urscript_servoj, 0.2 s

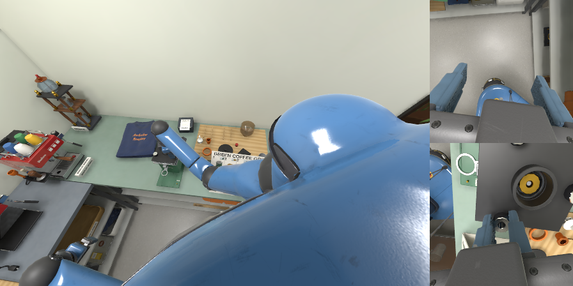R joints -12 25 86 0 -111 -53, 564 -108 1034, 0 0 -100, 91 -42 0, 22. L joints 30 -11 129 0 -98 0, 376 387 1032, 29 18 -94, 50 -86 -1, 94. Torso joints 826. Base. Head -38 55. Camera 87 -45 1741, 45 -35 -82, -62 -79 0
servoj([-0.2160, 0.4349, 1.5065, 0.0052, -1.9412, -0.9243]) # right
rq_move(195) # right
servoj([0.5186, -0.1918, 2.2462, -0.0083, -1.7059, 0.0034]) # left
rq_move(0) # left
set_torso([0.826])
set_base([0.000, 0.000, 0.0000])
set_head([-0.6632, 0.9602])

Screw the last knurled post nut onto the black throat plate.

servoj([-0.2195, 0.4282, 1.5029, -0.0019, -1.9262, -0.9232]) # right
rq_move(217) # right
set_base([0.000, 0.000, 0.0003])
